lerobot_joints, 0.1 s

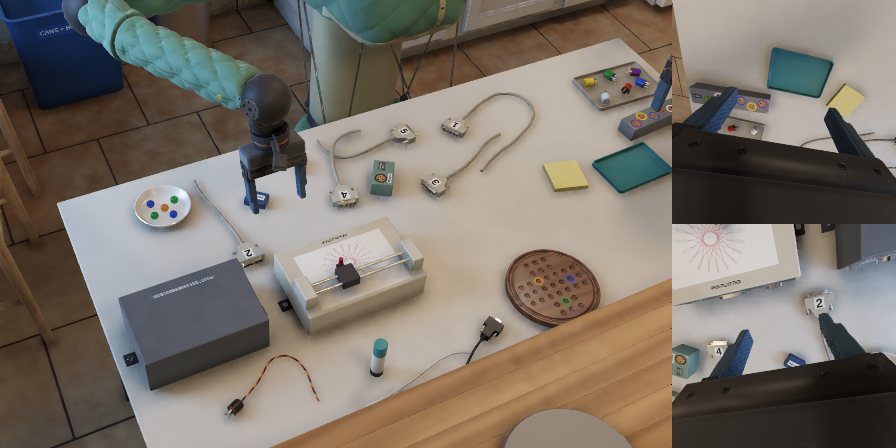R joints 96 88 -87 113 88 -86 24, 641 -612 133, 22 0 -98, 0 -100 0, 84. L joints 99 46 -87 101 98 -98 56, 781 216 201, 0 0 -100, 0 -100 0, 110. Torso joints 447. Camera 1605 -1053 1283, -57 33 -75, 46 89 5
{"right_j1.pos": 95.7, "right_j2.pos": 88.4, "right_j3.pos": -87.3, "right_j4.pos": 112.7, "right_j5.pos": 87.9, "right_j6.pos": -85.7, "right_j7.pos": 24.3, "right_grip.pos": 76, "left_j1.pos": 99.4, "left_j2.pos": 46.0, "left_j3.pos": -86.6, "left_j4.pos": 101.2, "left_j5.pos": 98.1, "left_j6.pos": -98.5, "left_j7.pos": 56.0, "left_grip.pos": 100, "t1.pos": 447.0}

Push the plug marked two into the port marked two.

{"right_j1.pos": 93.0, "right_j2.pos": 91.2, "right_j3.pos": -88.2, "right_j4.pos": 111.3, "right_j5.pos": 85.4, "right_j6.pos": -77.6, "right_j7.pos": 20.5, "right_grip.pos": 76, "left_j1.pos": 99.3, "left_j2.pos": 46.0, "left_j3.pos": -86.6, "left_j4.pos": 101.2, "left_j5.pos": 98.1, "left_j6.pos": -98.5, "left_j7.pos": 56.0, "left_grip.pos": 100, "t1.pos": 447.0}
